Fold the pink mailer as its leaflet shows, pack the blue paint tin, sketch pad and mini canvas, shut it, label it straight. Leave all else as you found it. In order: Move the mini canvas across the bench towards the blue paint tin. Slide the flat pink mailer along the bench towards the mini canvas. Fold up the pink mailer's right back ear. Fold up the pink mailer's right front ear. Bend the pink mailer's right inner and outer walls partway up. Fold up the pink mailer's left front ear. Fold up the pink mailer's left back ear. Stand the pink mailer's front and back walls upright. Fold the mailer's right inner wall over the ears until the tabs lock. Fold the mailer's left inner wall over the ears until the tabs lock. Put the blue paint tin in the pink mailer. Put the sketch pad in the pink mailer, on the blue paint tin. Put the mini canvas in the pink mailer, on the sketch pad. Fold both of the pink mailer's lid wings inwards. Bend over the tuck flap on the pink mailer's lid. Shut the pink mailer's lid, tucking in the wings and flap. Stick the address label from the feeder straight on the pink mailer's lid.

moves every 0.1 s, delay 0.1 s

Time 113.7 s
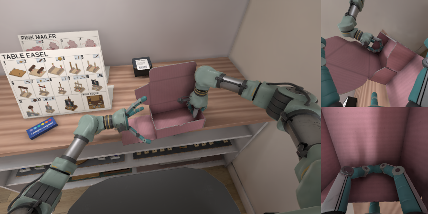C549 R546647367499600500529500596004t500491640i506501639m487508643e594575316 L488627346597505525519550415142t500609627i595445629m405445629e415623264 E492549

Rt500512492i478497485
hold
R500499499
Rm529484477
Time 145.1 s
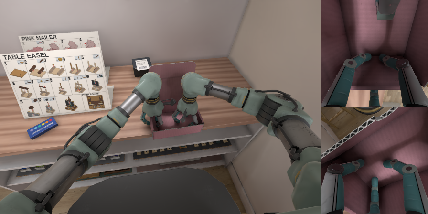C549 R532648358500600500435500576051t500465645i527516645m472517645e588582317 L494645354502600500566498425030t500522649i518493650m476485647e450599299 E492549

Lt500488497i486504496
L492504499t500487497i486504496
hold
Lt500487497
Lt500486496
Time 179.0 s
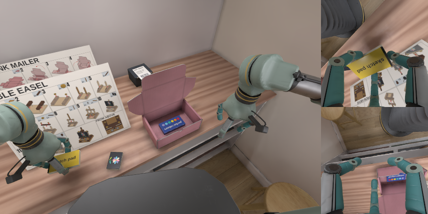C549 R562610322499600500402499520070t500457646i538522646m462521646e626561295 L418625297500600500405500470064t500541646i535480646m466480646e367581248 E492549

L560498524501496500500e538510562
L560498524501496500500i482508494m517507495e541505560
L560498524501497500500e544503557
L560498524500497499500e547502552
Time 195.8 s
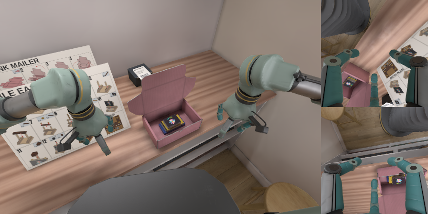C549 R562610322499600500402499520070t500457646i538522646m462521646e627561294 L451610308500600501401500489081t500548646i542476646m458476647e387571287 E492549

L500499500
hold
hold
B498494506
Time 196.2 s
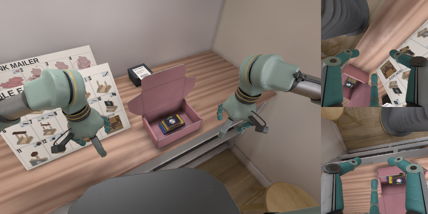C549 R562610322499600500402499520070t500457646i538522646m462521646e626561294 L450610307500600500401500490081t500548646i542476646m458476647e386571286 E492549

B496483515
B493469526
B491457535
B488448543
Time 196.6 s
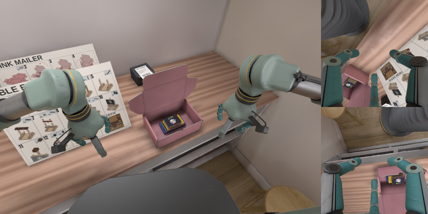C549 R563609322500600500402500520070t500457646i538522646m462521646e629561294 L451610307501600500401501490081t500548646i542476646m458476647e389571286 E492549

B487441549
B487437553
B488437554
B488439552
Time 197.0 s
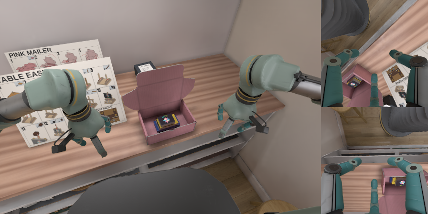C549 R562610322499600500402499520070t500457646i538522646m462521646e626561295 L450610307500600501400500490081t500548646i542476646m458476647e386571286 E492549

B488444547
B489452541
B492462532
B494474522
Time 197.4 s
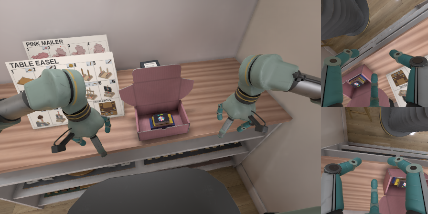C549 R562610322499600500402499520070t500457646i538522646m462521646e625561295 L449610307500600500401500490081t500548646i542476646m458476647e385571286 E492549

B497487511
hold
hold
hold
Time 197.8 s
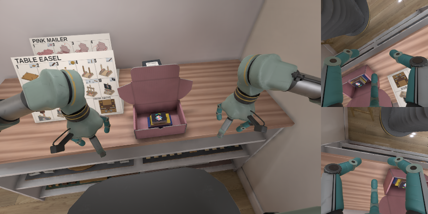C549 R561610322499600500402499520070t500457646i538522646m462521646e624561295 L449610307500600500401500490081t500548646i542476646m458476647e384571285 E492549

hold
hold
hold
hold
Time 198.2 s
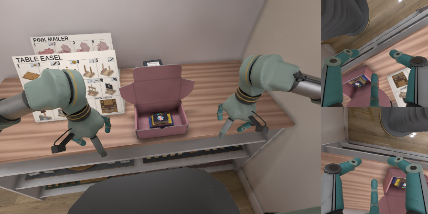C549 R562610322499600500402499520070t500457646i538522646m462521646e627561294 L450610307500600500401500490081t500548646i542476646m458476647e386571286 E492549

hold
hold
R496498508503493500500 L499499512504507500500t500495500i496502500m504503500e503500502
R495498518506486500500 L500499525507514500500e505504503
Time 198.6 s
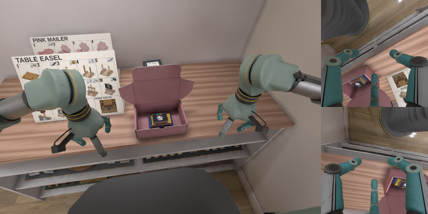C549 R562610322499600500402499520070t500457646i538522646m462521646e626561294 L450610307500600500401500490081t500548646i542476646m458476647e386571286 E492549

R493498525507480500500 L500498536510520500500i496502500m504503500e508512503
R492499527508479500500 L500499538510521501500t500494500i492505499m508505499e511520503
R492499526508479500500 L500499537510521501500t500499500i498501500m501501500e511522502
R492498526508480500500 L500499536510520501500e511520502
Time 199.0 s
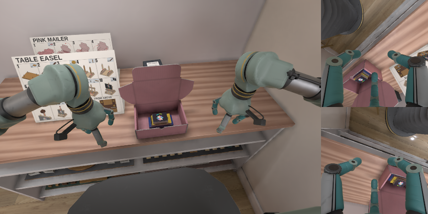C549 R560610330498600507400498500070t500457646i538522646m462521646e624563297 L450610318501599510401500511070t500543646i537478646m463479646e388574287 E492549

R492498526508480500500 L499498536511520500500e512522500
R492498526508480501500 L500498537511521500500m499499500e515525500
R492499526508479501500 L499499537511521500500e516525500
R493498526508479500500 L500499537511521501500e517524501
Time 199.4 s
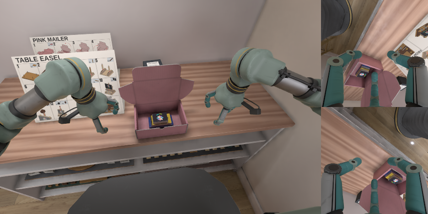C549 R557610340495599516403499474070t500457646i538522646m462521646e620568299 L450610332504598522406496535069t500542646i537479646m463479647e392581287 E492549

R493498526508479500500 L499499537511520501500e520526501
R492498526508479500500 L500498537511521501500e525529501
R492499526508480500500 L499498537511521500500e529529502
R492499526509480500500 L500499536510520500500e531527503
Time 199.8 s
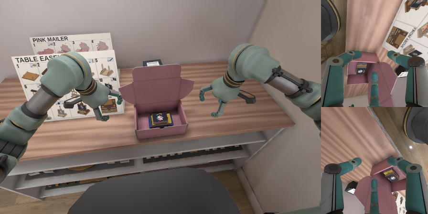C549 R555609350489597523414502450070t500457646i538522646m462521646e617573300 L450609347511594532419490557069t500543646i537479646m463479646e399590287 E492549

R493499526509480500500 L503499533509518500500e532522505
R493498526509479501500 L508499529508516501500
R493498527508479500500 L518498521507511501500
R493498526508479500500 L527498513
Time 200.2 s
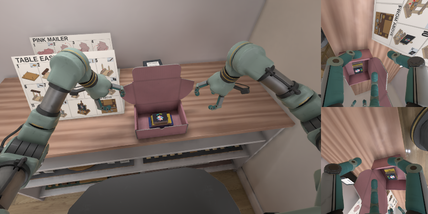C549 R552609360482594529429508430070t500457646i538522646m462521646e613579302 L451610359519590538434483573069t500543646i537479646m463479646e409597289 E492549

R492498526508479500500 L534498507502502500500
R492498525508480501500 L533498504e527500512
R488498522507482500500 L523498501
R484498517506486500500 L511498500
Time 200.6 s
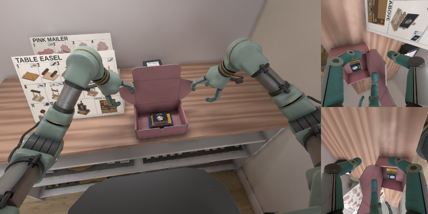C549 R549609370474591532449515415070t500457646i538522646m462521646e608584304 L462610364521589540438480576069t500543646i537479646m463479646e418598293 E492549

R476498509505491500500
R470498502503495500500
R466498496
R466498494500500500500e477505512 L499498498500499499500
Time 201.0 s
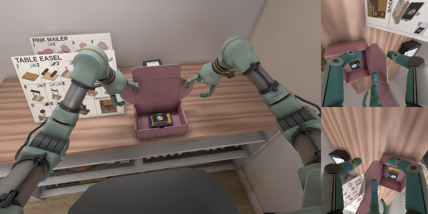C549 R541609375469589533461520410070t500457646i538522646m462521646e601586307 L465609364520589540438480576069t500543646i537479646m463479646e421598294 E492549

R474497494498507503500 L502498498499493497500
R484496496495514505500 L504496498497486494500
R492494496494519507500 L506495498496481492500
R494494496493520508500 L506494497495480491500
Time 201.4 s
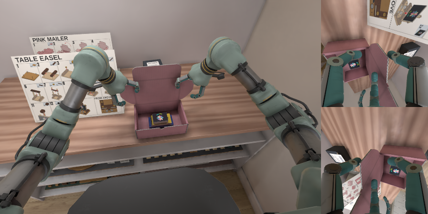C549 R532609374469589533455517412070t500457646i538522646m462521646e596586310 L466609364520589541432483571069t500543646i537479646m463479646e421598294 E492549

R495495494493521508500 L506495496495480490500
R495495493493521508500 L505494495495480490500e504499502
R495495492493520507500 L505495493496479491500e504500501
R496494492493520507500 L505494492496479491500e503499501
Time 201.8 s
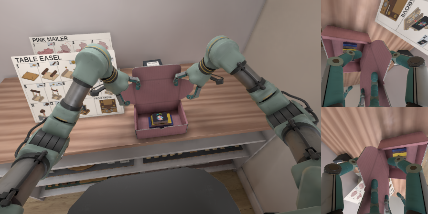C549 R530607372469589533433504426070t500457646i538522646m463522646e596585311 L468608363521589540415496552069t500543646i537479646m463478646e421597295 E492549

R496494491493520508500 L506495492495479491500e502498501
R495495491493521508500 L506495493495480490500m498501500
R494495491493521508500 L507495493495480491500t500500501
R492495491492521508500 L508495494496479491500m496502501
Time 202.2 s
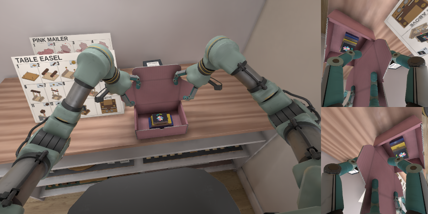C549 R528606370469589533417491445070t500456646i538522646m465523646e597584311 L470607361520589540405509529069t500543646i537479646m465478646e421596295 E492549

R491495492492521508500t500501501m496498501 L509495494495479491500
R489495491492521508500e493499505 L511495494495479490500
R486495490493520507500t500502500 L514495494495479490500t500499500m495501500
R483496489493519507500t500502500m495498500 L518495495496480490500m495501500e512499505
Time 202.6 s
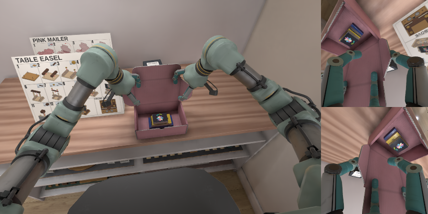C549 R526605367469589533407479469070t500456647i538522646m465522647e597582312 L474605359520589540402520503069t500544647i537479646m465479647e421595296 E492549

R478496489495514505500m495500500 L523496495497485493500e517499506
R475497489 L526498496t500498499m495499500e521500506
R471499490501498499500t500502499m496502500 L528499498500503501500m496498500e524499507
R474500492503491497500m497502500 L525500499502510504500m497497500
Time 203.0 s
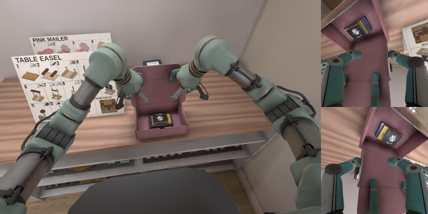C549 R519604364469589533405471488071t500456647i538522646m462519647e593581314 L481604358520589541406529484070t500544647i537479646m462481647e426594298 E492549

R493500495t500503499m498502500 L507499496t500497499
R515499498501497499500t500504499m499502500 L485499493501503501500m500498499
R527498501501496499500i496498499m504500499 L472498493501503501500i497502499m505501499
R526499502503491497500t500506499i492495499m510496499 L472499495502508504500t500494500i492505499m510504499
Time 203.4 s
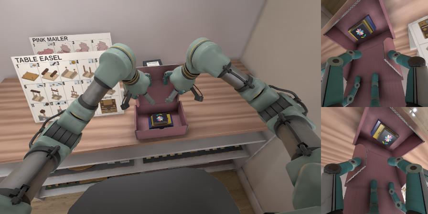C549 R515605362469589533405474480072t500456646i538522646m460521647e591581315 L485605357520589541404525493072t500544646i537479646m460478647e428594299 E492549

R523500503505486495500t500500501i500500501m502500500 L475501497503514506500t500499500i501499500m502500500e487506492
R522501502506485494500t500499501i503502501 L477501495503516507500i503498501e488507492
R522498491504489495500 L480498484502511505500t500502501
R521494477t500499500 L485494471t500501500
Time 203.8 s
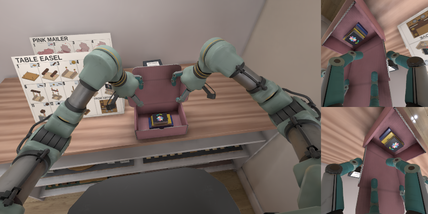C549 R524605363468589533408480466067t500458647i535520647m464520646e598582311 L476605356521589540402520506066t500542646i535480646m464479646e421595296 E492549

R518488463e525493486 L492488459501501501500
R514485458 L497485456
R508488468 L499487468
L500494484
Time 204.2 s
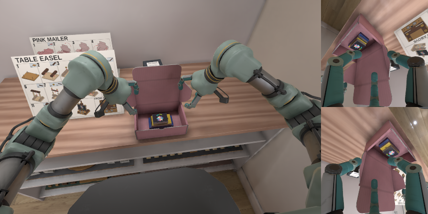C549 R531602353469589533409483461070t500457647i537522647m463521647e607580306 L472602344520589541402517511069t500543646i537479647m463478646e411592293 E492549

L500498496
hold
hold
hold
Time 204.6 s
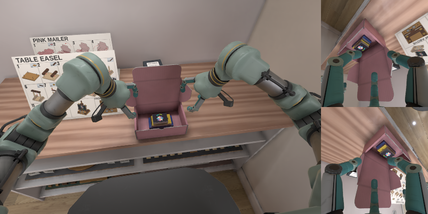C549 R532601350469589533409483462070t500457647i537522647m463521647e609578305 L472601341520589541402517511069t500543646i537479647m463478646e408589294 E492549

hold
hold
R499497499 L500499498
hold
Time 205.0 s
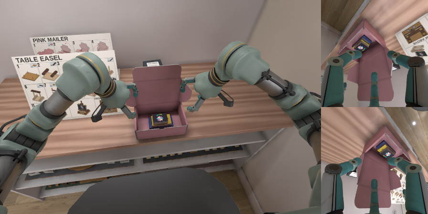C549 R532601350469589533409483462070t500457647i537522647m463521647e609578306 L472601341520589541402517511069t500543646i537479647m463478646e408589294 E492549

hold
L500498499
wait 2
R503494499499501507500t500492500i507504500m493504500 L510483509498505506500t500492500i493504500m507504500
R506489499498502514500t500484500i514508500m486508500 L521468520495509511500t500488500i490506500m510506500
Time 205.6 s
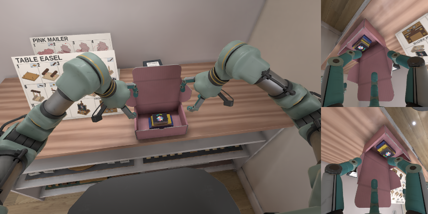C549 R532601350469589533409483462070t500457647i537522647m463521647e609578306 L472601341520589541402517511069t500543646i537479647m463478646e408589294 E492549

R510485500497503519500 L530455528494512515500t500488500i489506500m510506500
R511485499497503520500 L532455529494512516500t500489500i489506500m510506500e539423537
R510485499498503521500 L532454529494512516500t500497499i495503498m504502499e544426529
R508485498498503521500m499501500 L529456530494512516500t500488496i484509493m515509494e550429522
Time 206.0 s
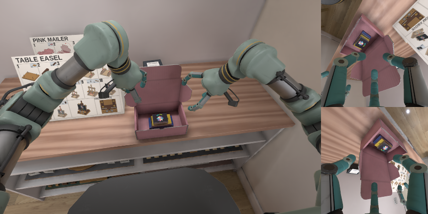C549 R534597350453583531413464465100t500442647i550529647m450529647e615580299 L481589349510594532403503523045t500530646i526485647m473484646e418568306 E492549

R507485499498503520500 L525464534496510513500t500497500i498501500m503502500e554447515
R507485499497503520500 L521474540498507509500t500491497i489506496m510506496e555471509
R508485500497503520500 L515489543499503504500t500503502i505497503m496498503e553493506
R507486499498502519500 L510501540t500496499i494504498m506503498
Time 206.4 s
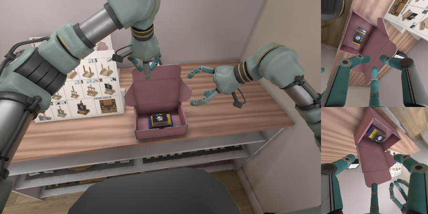C549 R537591350435569531424442470102t500441647i551529647m449529647e620585290 L490576362497597526407488535027t500522645i518490644m481489644e436546313 E492549

R505490499499502513500 L504515526t500504502i506497503m495497503
L501522511t500503502
L498519501t500504502
hold
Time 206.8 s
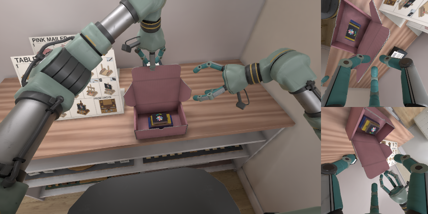C549 R539587350424557531435429473102t500441647i551529647m449529647e623588284 L493578373496597525408487536028t500523646i518489645m481489645e447548314 E492549

hold
hold
hold
hold
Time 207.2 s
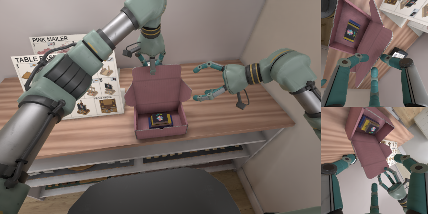C549 R539587350424557532435429473102t500441647i551529647m449529647e623588284 L493581373497597526408487536033t500525647i521488646m479487646e447551314 E492549

hold
R499499499 L498499498
hold
R499499500
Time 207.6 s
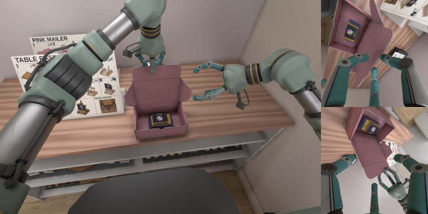C549 R539587350424557532435429473102t500441647i551529647m449529647e623588284 L493581373497597526408487536033t500525647i521488646m479487646e447551314 E492549

hold
R499499499
hold
L499499498t500496500i497502500m503502500
L499502498t500495500i496502500
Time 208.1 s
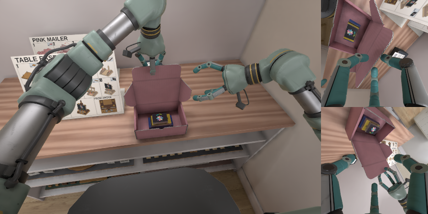C549 R539587350424557531435429473102t500441647i551529647m449529647e623588285 L493581373497597525408487536033t500525647i521488646m479487646e447551314 E492549

L499506498t500495500m504502500
Lt500495500i496502500m504502500
Lt500495500i496502500m504502500
Lt500495500i496502500m504502500
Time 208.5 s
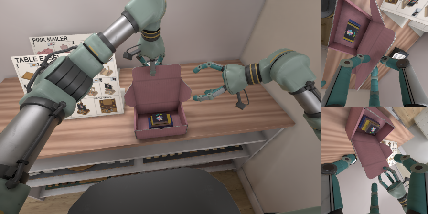C549 R539587350424557531435429473102t500441647i551529647m449529647e623588285 L493583373497597525408487536022t500518647i517490646m483490646e447552314 E492549

L499499498t500495500i496502500m504502500
Lt500495500i496503500m504502500
L499499497501500500500t500495500i496503500m504503500
L500499490508500501500t500495500i496503500m504503500
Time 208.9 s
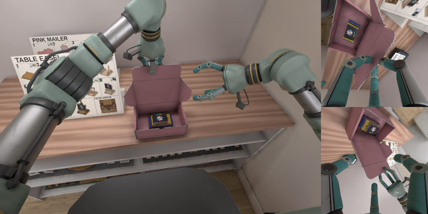C549 R539587350424557532435429473102t500441647i551529647m449529647e623588285 L493583373497597526408487536012t500512647i512493647m487492646e447552314 E492549

L501501482516500502500t500495500i496502500m504503500
L501503475521500503500t500494500i500500499m504502500
L502506473523500503500t500494499i500500499m504502500e480523496
L502509475523500503500m505503500e485526495
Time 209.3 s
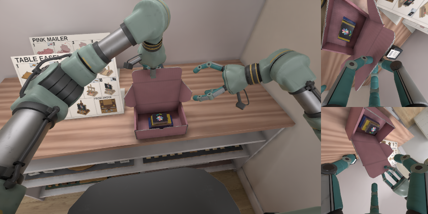C549 R539587350424557531435429473102t500441647i551529647m449529647e623588285 L494584368494590543408478533005t500508648i511493647m491495647e440556313 E492549

L503512479523500503500i500501500m505503500e488529494
L502515483522500503500t500494497i497503498m504502497e492529494
L502517485522500503500t500491495i493506496m507504494e495531493
L501519487522500503500t500488494i489507494m510506492
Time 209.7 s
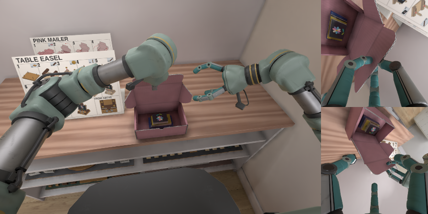C549 R539588350424557532435429473102t500441647i551529647m449529647e623588285 L495587362491573567409466525002t500507648i510493645m494496647e435564312 E492549

L500521489522499503500
L500523491522499503500
L500524493523499503500i492505496
L500524495523500503500
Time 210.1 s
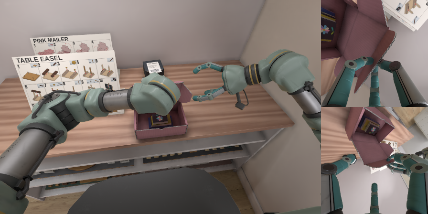C549 R539588351424557532435429473102t500441647i551529647m449529647e623588285 L495592358488551585411457514000t500506647i509494645m494497646e434575309 E492549

L499523496523500503500
L499522498522500503500
L499522500522500503500
L498521503522500503500
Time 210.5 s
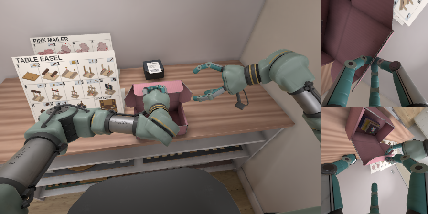C549 R539588350424557532435429473102t500441647i551529647m449529647e623588285 L495598357487524596413451500002t500507647i511493646m493497646e433584306 E492549

L498521505522500503500
L498521506522500503500e509508498
L498521506520500503500
L498516504513501502500
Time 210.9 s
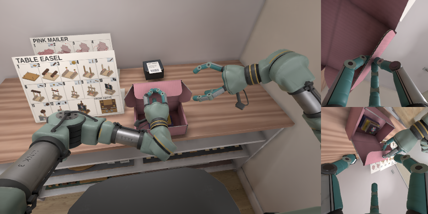C549 R539588351424557532435429473102t500441647i551529647m449529647e623588285 L495603359486494599415450485003t500507647i513492648m494497646e435588304 E492549

hold
hold
hold
L499505498494499499500t500489494i486508492m509505494
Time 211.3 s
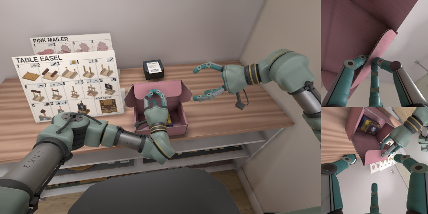C549 R539588351424557532435429473102t500441647i551529647m449529647e623588285 L495604360487484598415450481004t500507647i514492648m494497646e437589304 E492549

L499504494490499498500t500497496i491505494m503501497
L500503488486500498500t500511499i502499497m491494500
L500503482484500498500t500515499i509495498m483489501
L501502475482500498500t500520501i510494499m482488502
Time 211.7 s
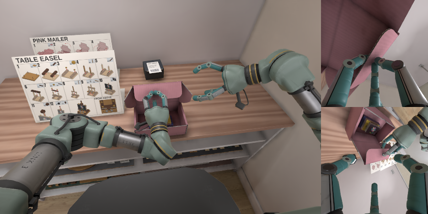C549 R539588351424557532435429473102t500441647i551529647m449529647e622588285 L495605357487494599414450486010t500511646i516492647m491496645e436590303 E492549

L501498470481500497500t500517500i509494500m485489501
L498494473482501493500t500513499i504497500m490492500e493514491
L493492480484502490500t500506500i501499500m494494500e487506494
L487489489486503486500t500499500m500500501
